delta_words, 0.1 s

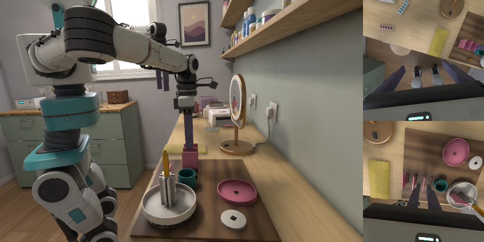R 15 239 609, 0 100 -1, -10 -1 -100, 22. L -95 70 928, 0 100 0, 33 0 -95, 128. Base. Camera 361, -1 25 97, 100 5 0

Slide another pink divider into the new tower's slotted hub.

R down 7 tipaway 1 L right 0 B500500500
